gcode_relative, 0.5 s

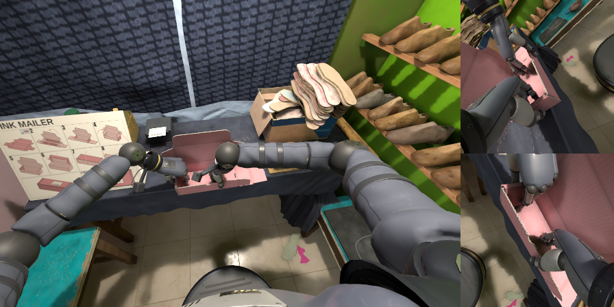R 461 -37 783, -26 -16 -95, 86 41 -30, 51, tips 19 43 124, 21 105 124, 2 112 121, -12 107 122, -28 104 102. L 509 119 778, 10 3 -99, 0 100 3, 9, tips 15 -29 124, 16 -60 123, 7 -46 63, -10 -43 56, -22 -42 51. Base. Head -10 50. Camera 120 -15 1375, 64 -11 -76, -17 -98 0

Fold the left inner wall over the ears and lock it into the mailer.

T1 G91 G1 X0.0 Y0.0 Z0.0 A0.0 B0.0 C0.0 S46.9
T2 G91 G1 X0.0 Y-0.4 Z-4.6 A0.0 B0.0 C0.0 S0.0
T2 M100 (thumb) 0.2 3.1 1.1
T2 M100 (index) 0.3 -2.2 0.7
